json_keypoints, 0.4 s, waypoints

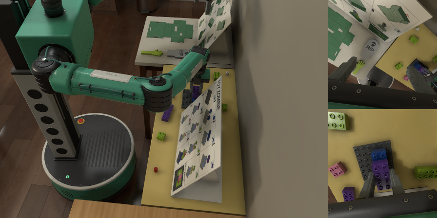R 634 -47 67, 1 -2 -100, 99 -10 1, 31. L 664 272 325, -1 0 -100, 35 -94 0, 110. Camera 486 -1036 1061, 0 66 -75, 100 0 0
{"right": {"points": [632.5, -45.0, 186.9, 608.7, -44.5, 66.6, 659.0, -49.6, 67.2]}, "left": {"points": [664.9, 272.4, 445.0, 687.0, 211.0, 325.1, 641.4, 332.7, 324.8]}}

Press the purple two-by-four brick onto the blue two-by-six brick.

{"right": {"points": [632.3, -45.2, 168.0, 623.2, -46.2, 47.9, 644.0, -48.4, 48.1]}, "left": {"points": [664.9, 272.3, 444.8, 687.0, 210.8, 325.0, 641.4, 332.6, 324.6]}}
